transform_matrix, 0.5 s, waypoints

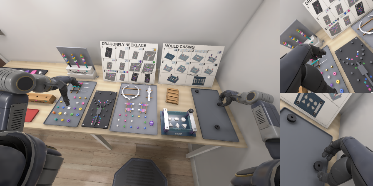R 551 -510 45, 0 0 -100, 99 -15 0, 34, tips 15 22 124, 24 71 125, 7 71 125, -10 40 66, -21 39 60. L 404 368 230, 0 0 -100, -100 0 0, 96, tips 15 12 123, 21 -106 124, 4 -106 125, -13 -107 122, -28 -104 102. Base. Camera 107 6 664, 60 5 -80, 9 -100 0
right matrix: 0.148 0.989 0.002 0.551 0.989 -0.148 0.004 -0.510 0.004 0.001 -1.000 0.045; gripper: 0.034; thumb: 0.015 0.022 0.124; index: 0.024 0.071 0.125; middle: 0.007 0.071 0.125; ring: -0.010 0.040 0.066; little: -0.021 0.039 0.060
left matrix: 0.000 -1.000 -0.003 0.404 -1.000 0.000 0.000 0.368 0.000 0.003 -1.000 0.230; gripper: 0.096; thumb: 0.015 0.012 0.123; index: 0.021 -0.106 0.124; middle: 0.004 -0.106 0.125; ring: -0.013 -0.107 0.122; little: -0.028 -0.104 0.102
base: 0.000 0.000 0.000

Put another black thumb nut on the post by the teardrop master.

right matrix: 0.148 0.989 0.001 0.551 0.989 -0.148 0.004 -0.507 0.005 0.001 -1.000 0.019; thumb: 0.015 0.023 0.124
left matrix: -0.001 -1.000 -0.002 0.403 -1.000 0.001 -0.001 0.368 0.001 0.002 -1.000 0.230
